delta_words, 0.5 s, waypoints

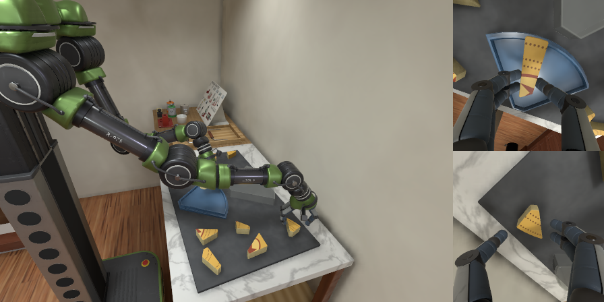R 290 636 594, 2 99 13, -99 0 13, 69, tips 0 -44 146, 12 43 147, -12 43 147. L -61 613 790, 0 100 0, 68 0 -73, 20, tips 0 19 145, 12 -18 147, -12 -19 147. Base. Camera 1585, 2 50 87, 100 -4 0

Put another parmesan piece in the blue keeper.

R left 1 close 1t500503500i500498500m500498500 L left 4 down 2 near 6 cw 1 close 15t500491497i500507498m500508497 B500500500
